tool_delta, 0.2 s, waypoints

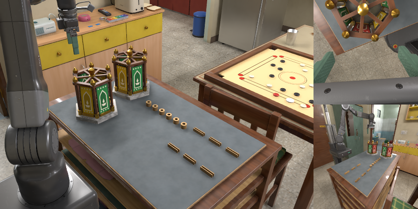R -331 487 1156, 0 100 0, 40 0 -92, 105. Base. Camera 830, 0 55 83, 100 0 0

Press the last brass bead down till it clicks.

done
